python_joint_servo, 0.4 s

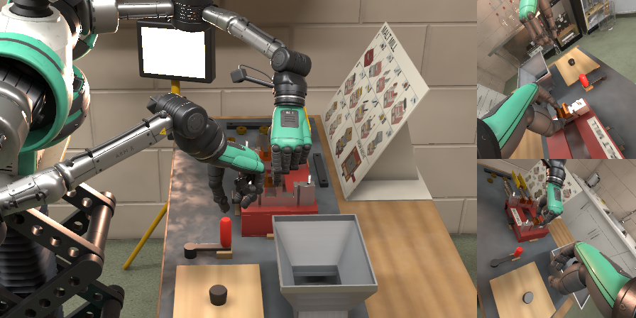R joints -26 82 42 132 88 -63 3, 415 -270 203, 0 0 -100, 82 57 0, 18, tips 15 31 124, 23 63 125, 6 64 125, -10 40 66, -21 39 60. L joints 97 19 -95 78 116 -57 -39, 503 -76 136, -9 1 -100, 1 100 0, 10, tips 15 -29 124, 15 -62 125, 7 -45 63, -10 -42 56, -22 -42 51. Torso joints 216. Base. Camera 385 -1299 858, 3 87 -49, 100 -4 0
right.servo_j([-0.451, 1.435, 0.740, 2.305, 1.543, -1.095, 0.052])
right.gripper.move(0.018)
right.move_thumb(0.015, 0.031, 0.124)
right.move_index(0.023, 0.063, 0.125)
right.move_middle(0.006, 0.064, 0.125)
right.move_ring(-0.010, 0.040, 0.066)
right.move_little(-0.021, 0.039, 0.060)
left.servo_j([1.702, 0.340, -1.655, 1.361, 2.028, -0.993, -0.688])
left.gripper.move(0.010)
left.move_thumb(0.015, -0.029, 0.124)
left.move_index(0.015, -0.062, 0.125)
left.move_middle(0.007, -0.045, 0.063)
left.move_ring(-0.010, -0.042, 0.056)
left.move_little(-0.022, -0.042, 0.051)
torso.move(0.216)
base.move(0.000, 0.000, 0.000)

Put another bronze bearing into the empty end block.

right.move_little(-0.022, 0.039, 0.060)
left.servo_j([1.697, 0.334, -1.655, 1.354, 2.026, -0.991, -0.689])
left.gripper.move(0.000)
left.move_thumb(0.017, -0.049, 0.118)
left.move_index(0.018, -0.042, 0.118)
left.move_little(-0.022, -0.042, 0.050)
